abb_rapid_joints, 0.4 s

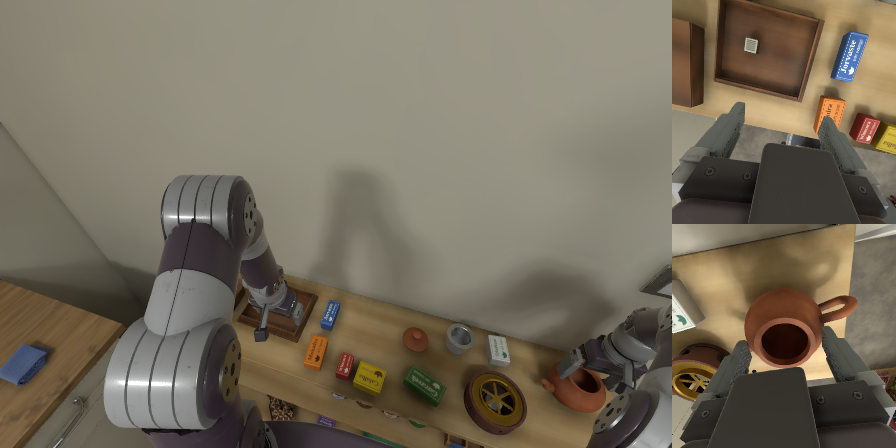R joints 34 56 14 74 -1 37 -33, 460 -455 98, -1 0 -100, 0 -100 0, 90. L joints 16 12 46 108 -24 1 7, 385 280 149, 21 7 -97, -1 -100 -7, 94. Torso joints 838. Base. Camera 22 22 868, 69 21 -69, 29 -96 0
T_ROB_R: MoveAbsJ [33.6,56.3,13.7,73.9,-0.5,36.7,-33.2], vmax, fine, tool0;
T_ROB_R: g_MoveTo 90.3;
T_ROB_L: MoveAbsJ [15.5,12.0,45.8,107.9,-23.6,1.4,7.2], vmax, fine, tool0;
T_ROB_L: g_MoveTo 94.0;
Set_torso [837.8];
Set_base [0.0,0.0,0.0];

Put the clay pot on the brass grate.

T_ROB_R: MoveAbsJ [33.5,56.0,13.9,74.3,-0.9,36.0,-32.8], vmax, fine, tool0;
T_ROB_R: g_MoveTo 63.2;
Set_base [0.0,0.2,0.0];
